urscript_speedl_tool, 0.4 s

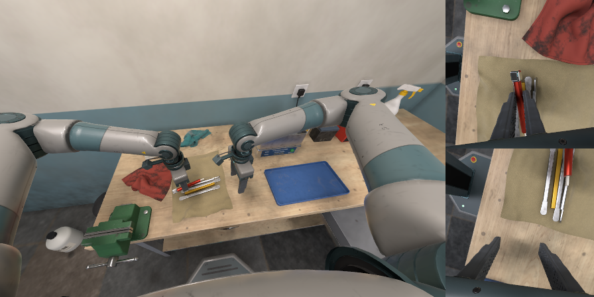R 61 561 313, 1 100 -1, -30 1 95, 76. L -165 588 306, 0 100 0, -45 1 89, 14. Base. Head -8 48. Camera 1577, 0 75 67, 100 0 0

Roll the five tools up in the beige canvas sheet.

speedl(in_tool([0.085, 0.050, 0.020, -0.01, -0.01, 0.02]), a=5) # right
rq_move(92) # right
speedl(in_tool([0.111, 0.047, -0.023, 0.00, 0.00, 0.20]), a=5) # left
rq_move(234) # left
set_base([0.000, 0.000, 0.000])
set_head([0.00, 0.00])
